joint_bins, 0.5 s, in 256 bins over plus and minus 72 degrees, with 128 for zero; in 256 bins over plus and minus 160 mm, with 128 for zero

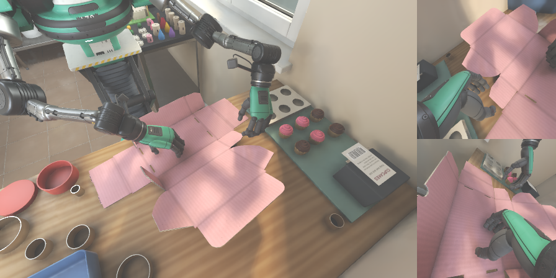R joints 51 14 -52 77 61 -67 -32, 516 52 867, 1 0 -100, 27 96 0, 51, tips 17 10 125, 21 76 125, 4 77 125, -13 77 122, -28 79 109. L joints 45 35 -17 71 59 -79 -8, 590 303 919, -20 -21 -96, -95 29 13, 44, tips 15 -17 124, 21 -76 125, 4 -77 125, -13 -77 122, -27 -79 109. Torso joints 294. Base. Camera 883 3 1397, -51 29 -81, 50 87 0

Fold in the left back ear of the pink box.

128 128 128 128 128 128 128 93 128 133 127 128 128 128 128 128 128 128 128 128 128 128 128 119 128 128 133 125 134 130 118 128 128 128 128 128 128 128 128 128 128 128 128 128 128 128 128 128 128 128
